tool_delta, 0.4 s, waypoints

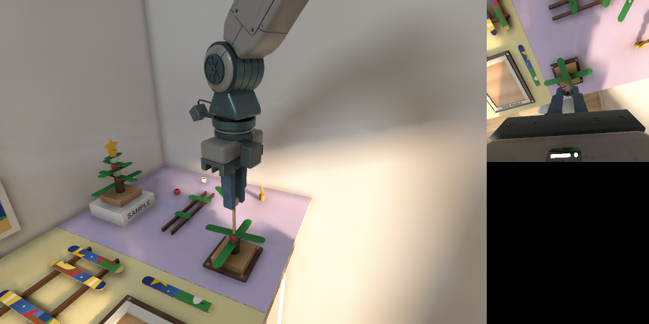R -15 249 401, -1 100 1, 59 0 81, 18. Camera 392, 0 40 92, 100 -1 0

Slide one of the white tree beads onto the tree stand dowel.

R500500543500500500482
